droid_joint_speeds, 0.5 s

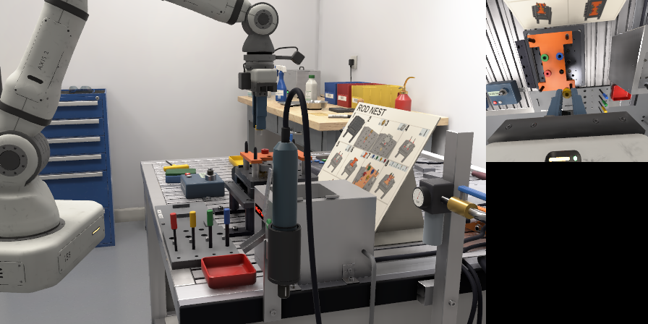R joints -16 18 93 0 69 -4, 558 141 1040, 0 0 -100, 34 -94 0, 17. Torso joints 419. Camera 627 -976 1190, -9 97 -21, 100 9 -1

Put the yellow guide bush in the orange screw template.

[-0.04, 0.17, -0.02, 0.00, -0.15, 0.04, 1.00, 0.000]
